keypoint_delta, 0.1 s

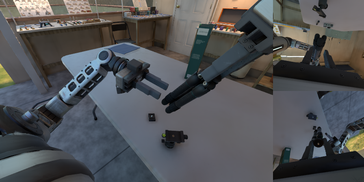R 151 111 199, -36 87 33, -87 -19 -45, 33. L 67 203 269, 79 17 -58, 60 -7 80, 36. Base. Camera 408, 0 61 79, 100 0 0

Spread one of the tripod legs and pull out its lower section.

R512475486503511473516514480 L517488460490542509502535517
